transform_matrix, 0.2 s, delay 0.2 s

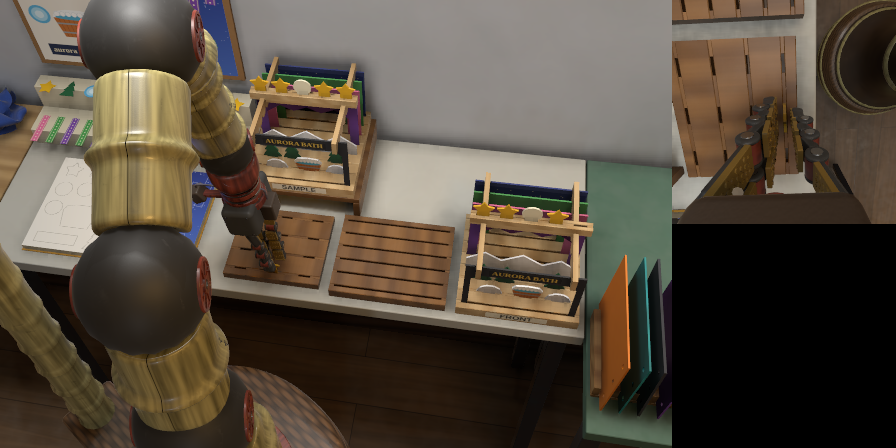R 349 286 60, 6 -9 -99, -83 -55 0, 13. Base. Camera -62 -368 1172, 39 45 -81, 70 -71 -6
matrix: 0.549 -0.833 0.061 0.349 -0.829 -0.553 -0.088 0.286 0.106 -0.002 -0.994 0.060; gripper: 0.013
base: 0.000 0.000 0.000

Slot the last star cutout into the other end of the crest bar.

matrix: 0.549 -0.833 0.059 0.348 -0.829 -0.553 -0.089 0.286 0.107 0.000 -0.994 0.046; gripper: 0.000
